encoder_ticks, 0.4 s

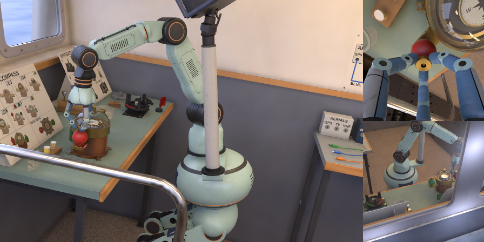R joints -42 17 89 -8 67 -146, 371 330 142, -1 0 -100, -98 -19 1, 21, tips 0 -18 146, 16 9 146, -16 9 146. Torso joints 151. Base. Camera -156 1720 705, 11 -94 -32, -98 -17 14
1565,2240,3055,1960,2806,386,21,0,-18,146,16,9,146,-16,9,146,151,0,0,2048

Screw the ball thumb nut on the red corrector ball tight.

1563,2234,3063,1953,2797,1017,6,0,-8,142,4,2,140,-3,2,139,151,0,0,2048
